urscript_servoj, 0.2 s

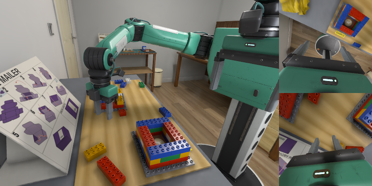R joints 104 31 -113 82 -76 77 19, 679 -188 88, 0 -1 -100, -47 88 0, 46. L joints 108 40 -83 118 -69 100 -99, 455 134 259, 0 0 -100, 0 -100 0, 110. Torso joints 521. Base. Camera 799 264 389, -47 -77 -42, -86 51 3
servoj([1.8193, 0.5345, -1.9728, 1.4274, -1.3178, 1.3423, 0.3317]) # right
rq_move(148) # right
servoj([1.8790, 0.6915, -1.4427, 2.0597, -1.2066, 1.7400, -1.7268]) # left
rq_move(0) # left
set_torso([0.521])
set_base([0.000, 0.000, 0.0000])

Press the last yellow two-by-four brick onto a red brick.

servoj([1.7841, 0.4016, -1.9547, 1.2679, -1.2901, 1.3563, 0.4396]) # right
